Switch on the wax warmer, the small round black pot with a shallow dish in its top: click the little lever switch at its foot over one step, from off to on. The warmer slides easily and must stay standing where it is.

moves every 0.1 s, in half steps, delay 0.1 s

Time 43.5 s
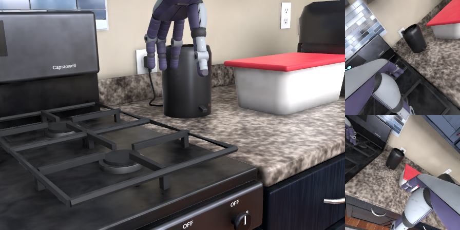C514 R597499427500600500455500589106t516488636i528615637m506616638r482616634 L504518412500600499545499411106t516512636i528385637m506384638r482384634

hold
Lt508496501i500496499m500499500
Lt540471501i501489495m500488499r500496499
Lt563438485i503473485m500473494r498484494
Lt553412463i504466476m500459482r497470486
Lt509407449i504471475m500462477r497471483
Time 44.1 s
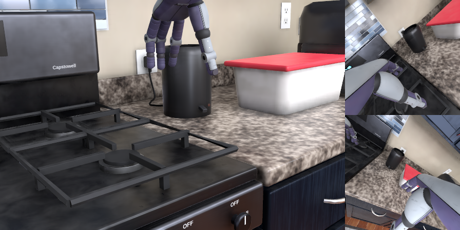C514 R597499427500600500455500589106t516488636i528615637m505616638r482616634 L504518412500600499545499411096t560483635i530371631m505371636r482378632

Lt482437462m500480486r498480485
Lt478470483m500492492r499489490
Lt488491496i500498497m500495495r499492492
Lt493496499r499494494
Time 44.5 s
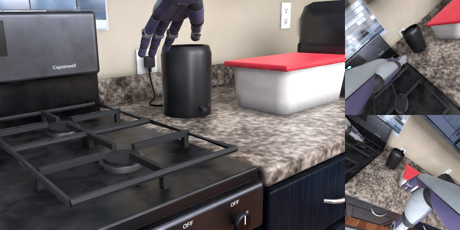C514 R597499427500600500455500589106t516488636i528615637m506616638r482616634 L504518412500600499545499411036t569391584i533342607m506335616r479347613

L509508508t494497499m500497497r500495495
L523518520502500501500t496498500
L538532533t499499499
L549542542503500502500t500499499
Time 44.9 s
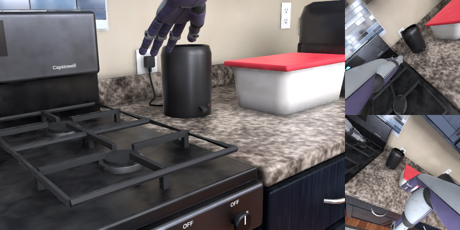C514 R597499427500600500455500589106t516488636i528615637m505616638r482616634 L506520414500600500545500411035t561387583i533341606m505330611r478340606

L556552550506500502500
L558554554508500503500
L559556556508498503500t501500500
L560558557508498503500
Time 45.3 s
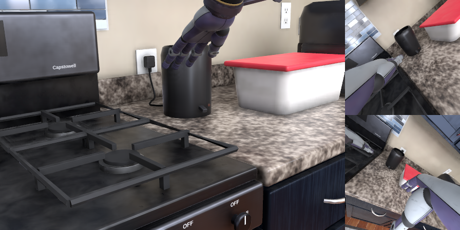C514 R597499427500600500455500589106t516488636i528615637m506616638r482616634 L517530425498600503546504411034t562386582i533341606m505330611r478339606

L557556555508500503500t499500500
L556558557508500503500t497499500
L552558559506500502500t496498500
L547560563506500502500t499499500
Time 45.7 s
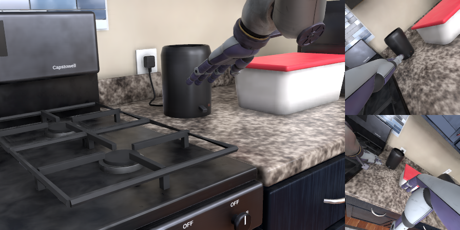C514 R597499427500600500455500589106t516488636i528615637m506616638r482616634 L530543437495600508546510412034t562386582i533341606m506330611r478339606

L540560566506500502500
L532562570t499500500
L517556567503500499500t501500500
L502546557
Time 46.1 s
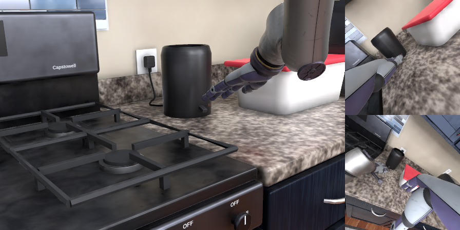C514 R597499427500600500455500589106t516488636i528615637m505616638r482616634 L539558454494599511546513412033t560385582i533341606m505330611r478339606

L494532542
L491522528
L492512516
hold
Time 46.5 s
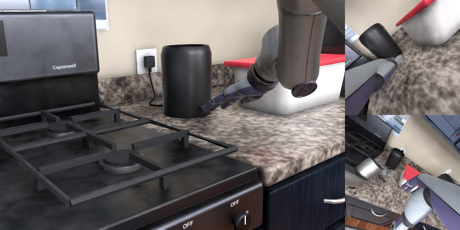C514 R597499427500600500455500589106t516488636i528615637m506616638r482616634 L538564461494599511546513412034t561386582i533341606m506330611r478339606

hold
L499504502
L495520514
L491536528
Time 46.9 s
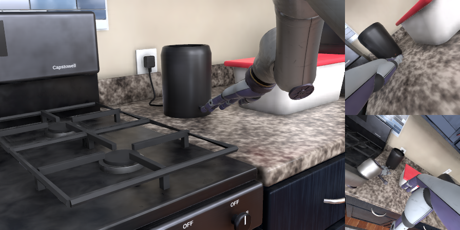C514 R597499427500600500455500589106t516488636i528615637m506616638r482616634 L538565462494599512546513412034t561386582i533341606m506330611r478339606

L489532531
L488514525502500501500
L489504519
L493500514
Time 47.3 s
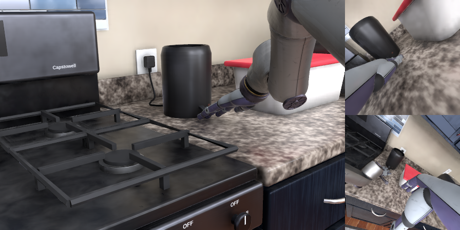C514 R597499427500600500455500589106t516488636i528615637m505616638r482616634 L536571468494599512546513412034t561386582i533341606m506330611r478339606

L498492506
L500482500
L501476498
L501478498
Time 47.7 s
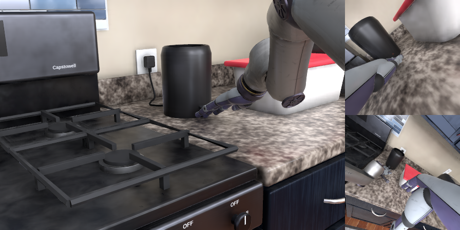C514 R597499427500600500455500589106t516488636i528615637m506616638r482616634 L535569469494599512546513412033t561386582i533341606m506332613r478339606

L501488498m500497497
Lm500498497
Lm500497496
hold
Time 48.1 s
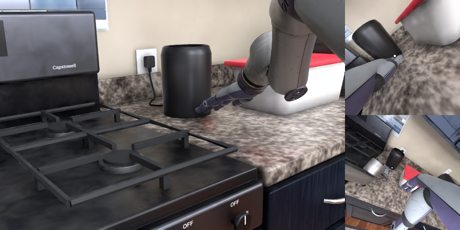C514 R597499427500600500455500589106t516488636i528615637m505616638r482616634 L535567469494599512546513412033t561386582i533341606m506332613r478339606

L500498500m500497497
L506498492
L512496479m500496496
L519492465m500497496
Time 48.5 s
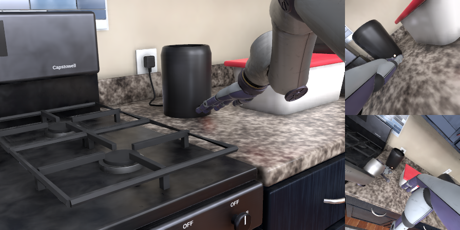C514 R597499427500600500455500589106t516488636i528615637m505616638r482616634 L535567468494599512546513412034t561386582i533341606m505330612r478339606

L525488452m500499499
L530474441m500502502
L533464437
L531454439
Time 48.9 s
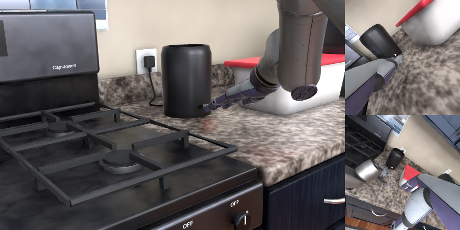C514 R597499427500600500455500589106t516488636i528615637m506616638r482616634 L540563459493599513546515413035t561386582i533341606m505329609r478339606

L527452446
L521458459
L517464468
L508482484
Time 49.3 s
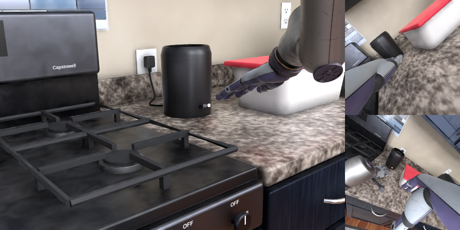C514 R597499427500600500455500589106t516488636i528615637m505616638r482616634 L546553447493599513546515413034t561386582i533341606m506330611r478339606

hold
L500502500
hold
hold
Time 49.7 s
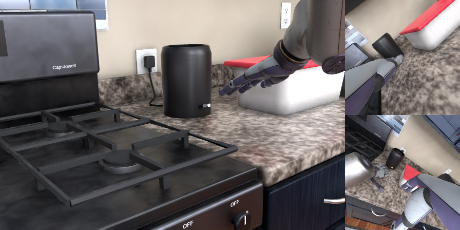C514 R597499427500600500455500589106t516488636i528615637m506616638r482616634 L548551445493599512546514412034t561386582i533341606m506330611r478339606

hold
hold
hold
hold
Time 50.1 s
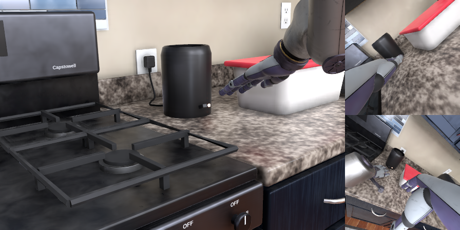C514 R597499427500600500455500589106t516488636i528615637m505616638r482616634 L548551445493599512546514412034t561386582i533341606m506330611r478339606

hold
hold
hold
hold
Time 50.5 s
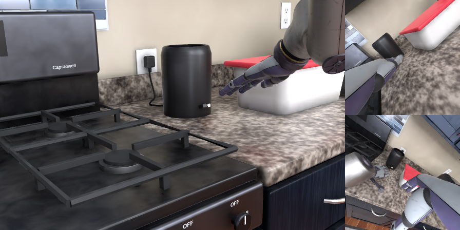C514 R597499427500600500455500589106t516488636i528615637m506616638r482616634 L548551445493599512546514412034t561386582i533341606m506330611r478339606

hold
hold
hold
hold
